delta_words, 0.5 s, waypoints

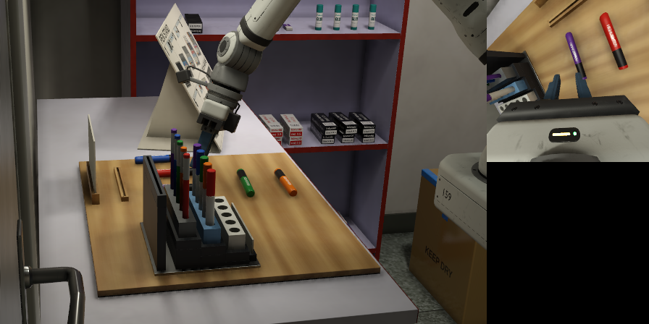R -63 549 1429, -32 91 -26, 10 30 95, 30. Base. Camera 630, 2 36 93, 100 -4 0

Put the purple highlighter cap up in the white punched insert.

R left 6 down 23 away 16 tipaway 17 ccw 16 tipleft 4 B500500500
